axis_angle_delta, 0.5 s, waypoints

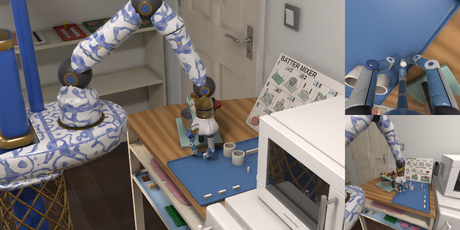R 430 -202 821, 0 -1 -100, 2 100 -1, 22, tips 0 -19 147, 16 10 146, -16 10 146. Base. Camera -266 -1564 1753, 35 82 -45, 91 -41 -4

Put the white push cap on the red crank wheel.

position: 0.0 0.0 -0.1; gripper: 1.2; thumb: 0.0 0.6 0.0; index: -0.4 -0.2 0.0; middle: 0.4 -0.2 0.0
base: 0.0 0.0 0.0
